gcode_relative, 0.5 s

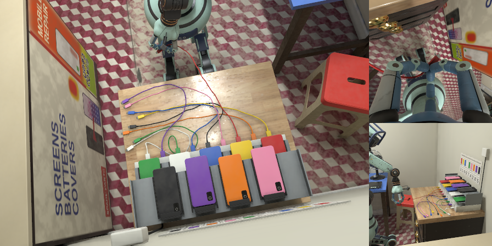R 250 -98 35, 8 -30 -95, -74 -66 15, 1, tips 0 -12 132, 8 3 131, -5 3 133. Base. Camera 867 -41 1054, -28 -2 -96, 17 98 -7

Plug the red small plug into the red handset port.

G91 G1 X26.5 Y93.3 Z34.4 A-1.9 B0.5 C11.2 S0.0
M100 (index) -2.0 -1.4 -0.9
M100 (middle) 2.0 -0.9 -1.4
